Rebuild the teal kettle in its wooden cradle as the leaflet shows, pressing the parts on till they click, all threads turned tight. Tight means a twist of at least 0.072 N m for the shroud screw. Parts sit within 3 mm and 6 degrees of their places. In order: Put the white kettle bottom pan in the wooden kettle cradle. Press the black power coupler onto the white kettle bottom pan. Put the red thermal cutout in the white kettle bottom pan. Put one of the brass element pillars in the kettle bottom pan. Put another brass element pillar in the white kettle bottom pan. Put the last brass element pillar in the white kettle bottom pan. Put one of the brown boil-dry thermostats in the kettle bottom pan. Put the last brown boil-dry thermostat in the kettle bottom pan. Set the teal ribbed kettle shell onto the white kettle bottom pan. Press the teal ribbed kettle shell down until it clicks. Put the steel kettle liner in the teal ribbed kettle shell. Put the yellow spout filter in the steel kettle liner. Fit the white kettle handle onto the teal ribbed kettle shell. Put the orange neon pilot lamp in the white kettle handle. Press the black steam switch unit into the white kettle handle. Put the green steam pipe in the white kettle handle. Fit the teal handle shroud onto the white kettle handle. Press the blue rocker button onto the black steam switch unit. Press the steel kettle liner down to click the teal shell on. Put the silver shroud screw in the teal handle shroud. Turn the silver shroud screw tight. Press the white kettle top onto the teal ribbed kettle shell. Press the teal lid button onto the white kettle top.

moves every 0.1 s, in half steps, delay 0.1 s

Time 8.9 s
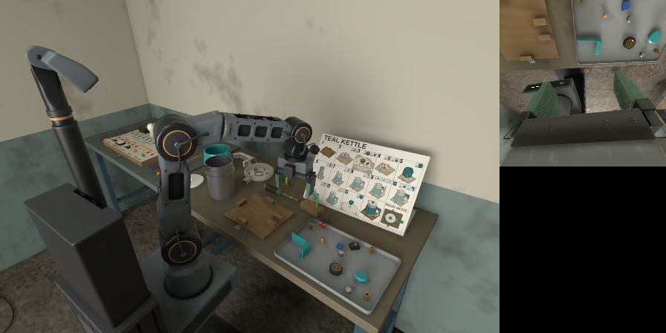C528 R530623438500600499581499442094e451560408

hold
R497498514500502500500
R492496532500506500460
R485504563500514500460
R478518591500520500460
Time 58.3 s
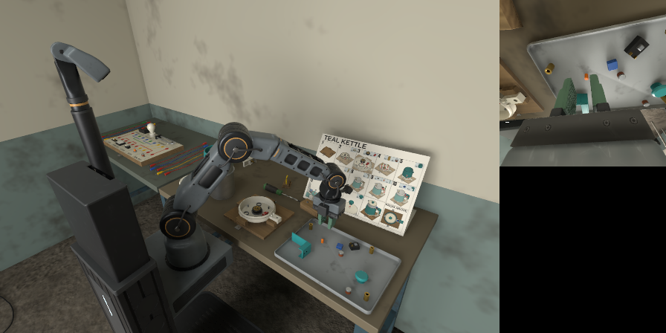C528 R563666443499600500573501432026e485578436

R609512435
R600514440
R593518447
R580522456500500497500
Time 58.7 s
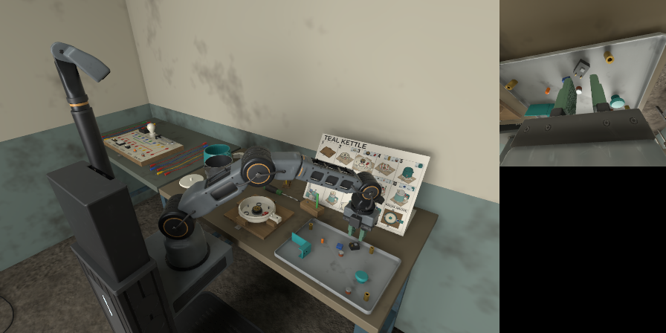C528 R584668429499600500573501432026e501595431

R561526466
R538524479
hold
R504504499
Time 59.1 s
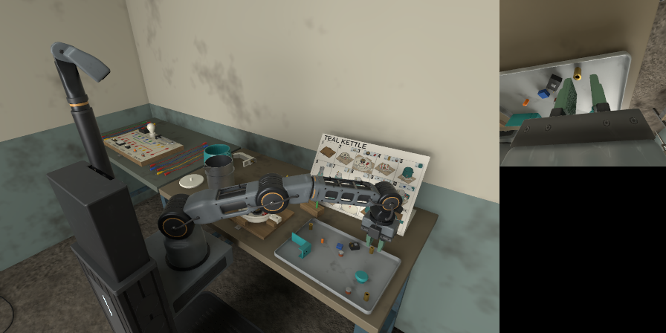C528 R595673422500600500573501431026e511617427

hold
hold
hold
hold
hold
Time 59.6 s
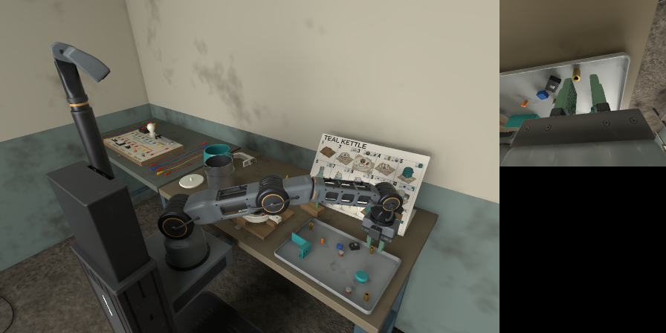C528 R595673422500600500573500431026e511618427

R496500501500486500495
R490500501500472500500
R487500501500466500500
R489502502500466500500
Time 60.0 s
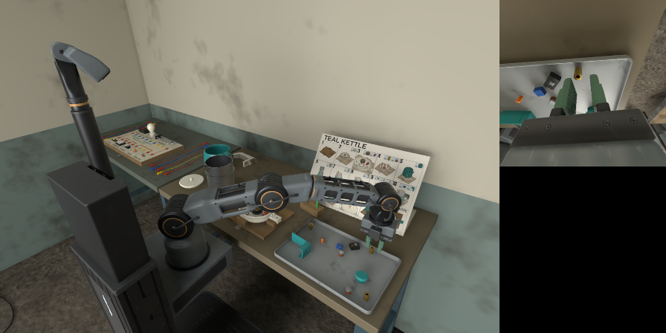C528 R594673422500600500581500442026e510616427

R493500501500478500500
hold
hold
hold
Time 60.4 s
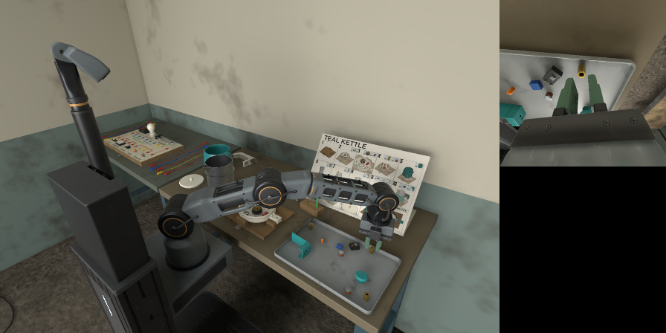C528 R593673422500600500588500453021e509612427

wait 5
R499516501
R499532501
R500536500
R500530500499500499500
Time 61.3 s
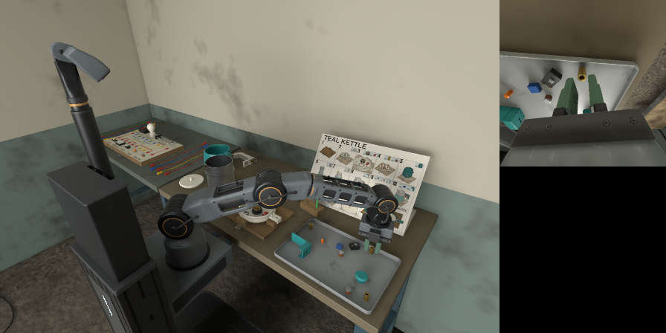C528 R593676423500600500588500452021e509613427

R500516500
hold
hold
R500500500500502500479
hold
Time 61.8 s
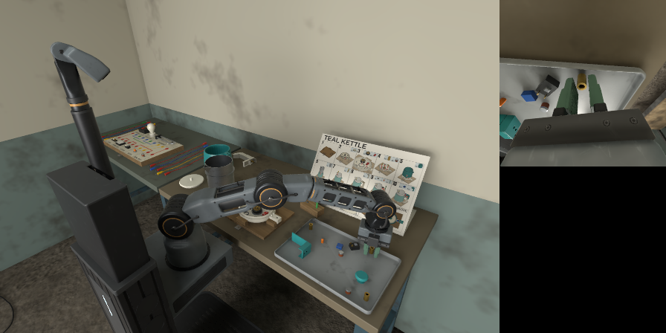C528 R593680423500600500588499452021e509614427

R500500500500500500500
hold
hold
hold
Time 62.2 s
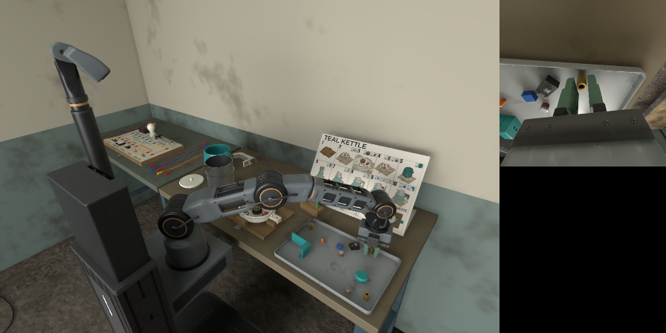C528 R593680423500600500588499452013e509614427

hold
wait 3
R500490500
R499478501
R491466505500502500500
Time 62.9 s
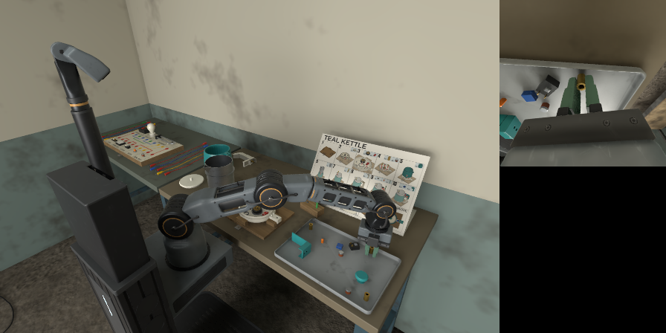C528 R593680423500600500588500452012e509613427

R481458515500506500500
R455452536500512500500
R428450555501518501500
R410458567501522501500
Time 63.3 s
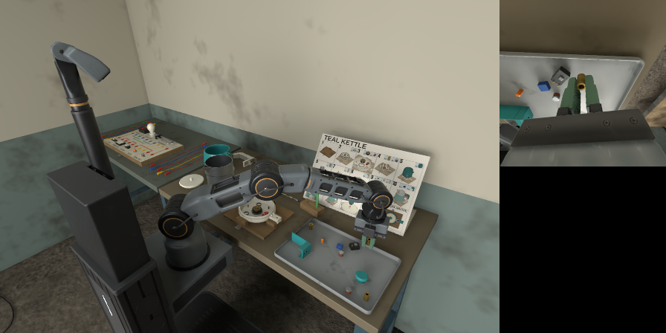C528 R586670428501600500585499447012e502597431

R407470570501524501500
R404480573500524503500
R404486573500524503500
R404490573499524501500
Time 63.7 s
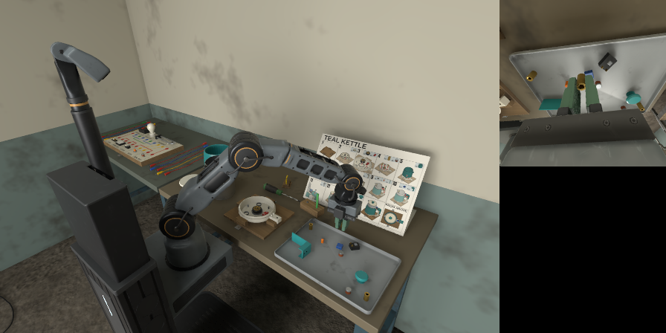C528 R569664441500600500576500435012e490583435

R404492573500526500500
R404496573501526501500
R404498573501524501500
R405500574501524501500
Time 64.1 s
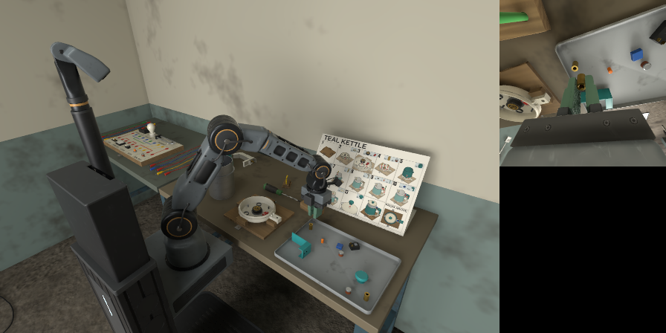C528 R549663457501600500562499422012e476572441

R405502574501524501500
R405508574500526503500
R405510574500526503500
R405514574501524501500
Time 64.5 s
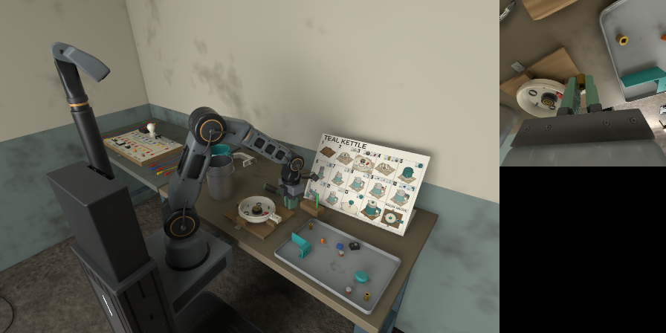C528 R526664474500600499545499411012e462566445

R409520570501522501500
R430524554501518501500
R456524535500512500500
R481516518500506500500
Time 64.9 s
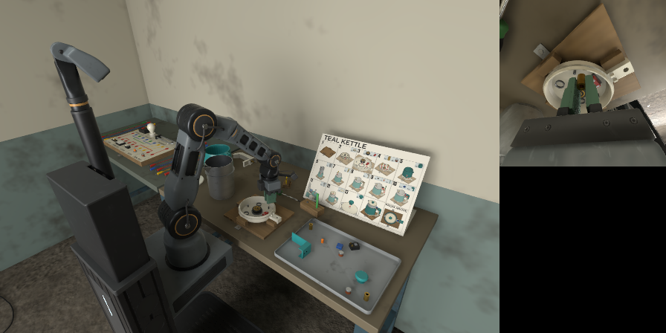C528 R509668487500600500532500405012e457565448

hold
hold
R500500500
hold
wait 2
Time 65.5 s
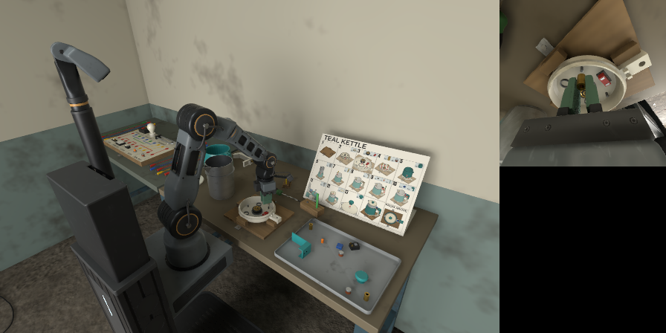C528 R508669489500600500530500405012e457565449

hold
R500516500
R500532500
R500530500
R500518500
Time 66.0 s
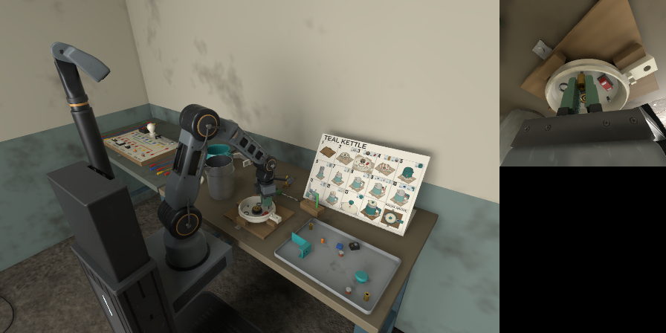C528 R508674489500600500530500405012e459566450

R499512499
R500512500
R500512500
R500510500
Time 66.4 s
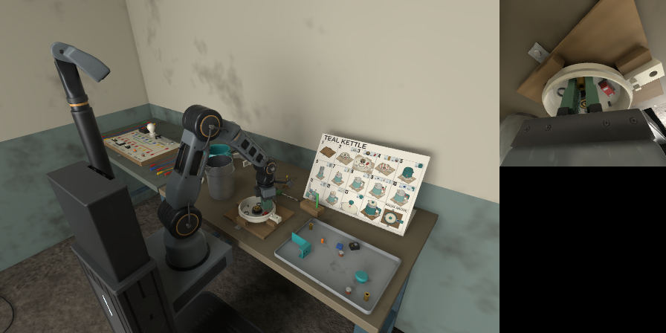C528 R508676489500600500530500405012e460567451

R500506500
hold
hold
R500500500
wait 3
R500500500500500500510
R500500500500500500505
hold
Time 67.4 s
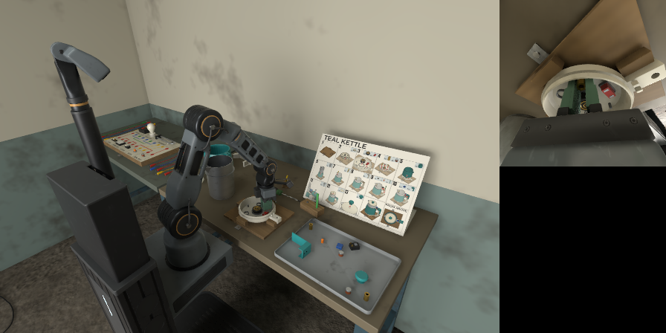C528 R508677489500600500530500405012e461567452

hold
hold
hold
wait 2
R500492500
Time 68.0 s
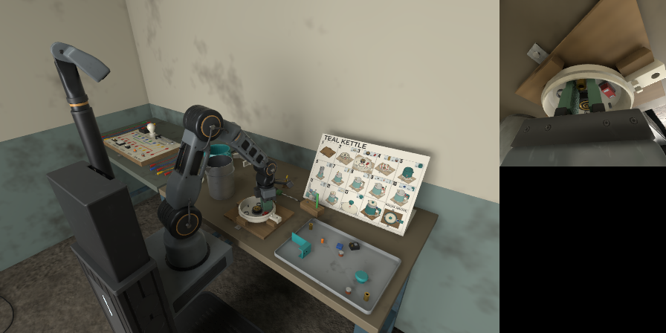C528 R508677489500600500530500405017e461567452

R500482500
R500468500
R501460499
R512460492500496500500
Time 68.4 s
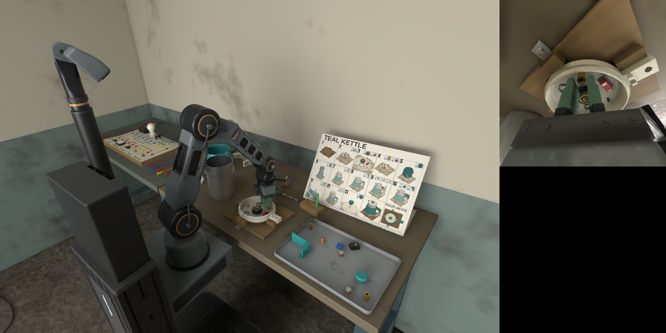C528 R508672489500600500530500405017e459566450

R528464483500492500509
R554472464500482500500
R577480448500474500500
R590490439500470500500
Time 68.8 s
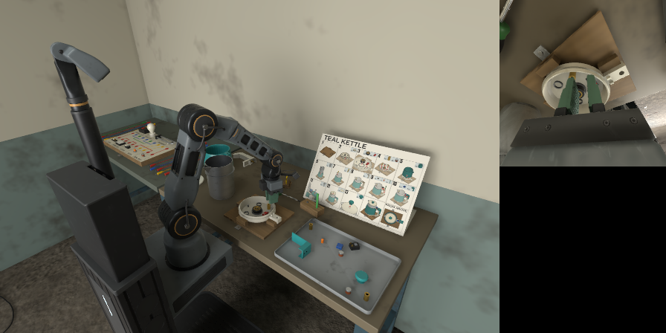C528 R518665481500600500542500409024e460565446

R590496439500470500500
R590504439500470500500
R592510437499470499500
R590518439499470499500
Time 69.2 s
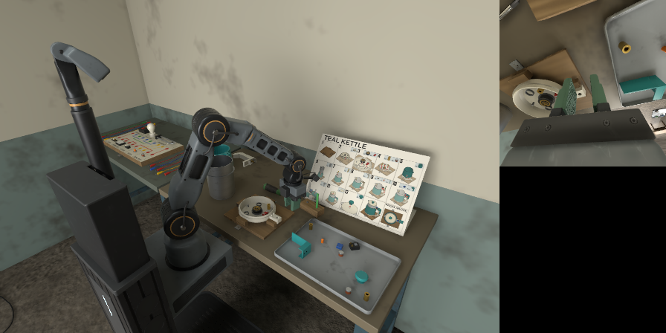C528 R535665470499600501558501419026e467568444

R584524441499472499500
R563532456499478499500
R539532475499486499500
R517520489
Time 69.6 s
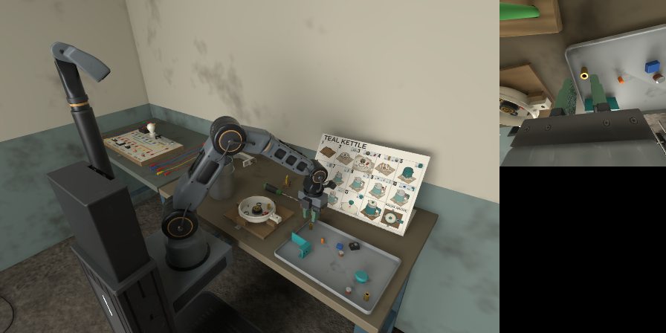C528 R550670459499600500572500430026e479574442

hold
R500502500
hold
hold
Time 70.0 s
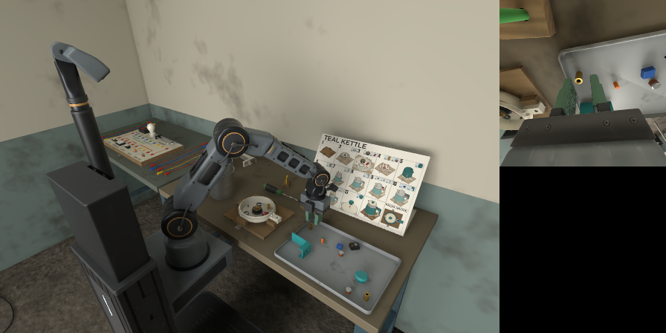C528 R551672458500600500573500431026e482576442

hold
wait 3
R495514507
R492528512503500500500
R493534510
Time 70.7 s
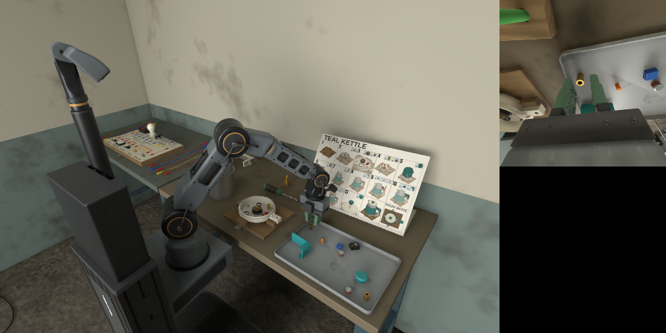C528 R551674459500600500573500431026e482576442

R497526503
R500516500
R500506500
hold
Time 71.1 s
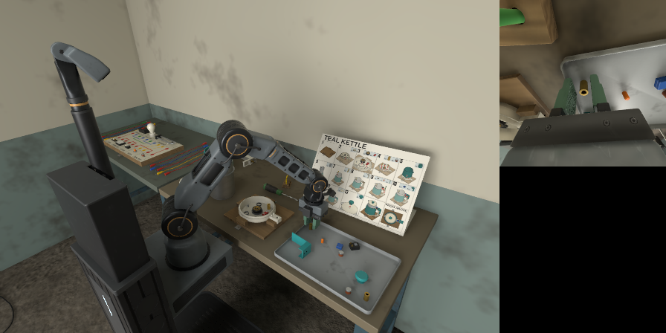C528 R550679460500600501573501431026e484578443

hold
R500500500500500500474
hold
hold
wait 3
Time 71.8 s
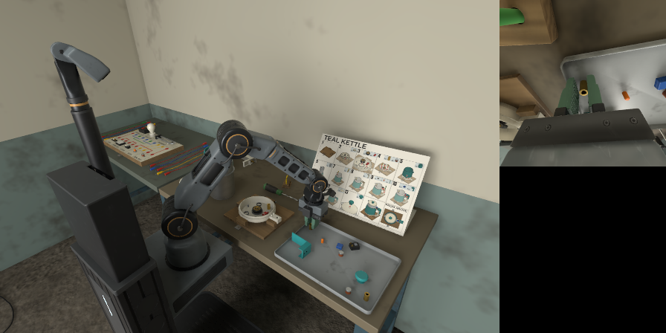C528 R550679460500600501573501431014e484578443

hold
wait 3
R500490500
R499478501500498500500
R487470504500496500500
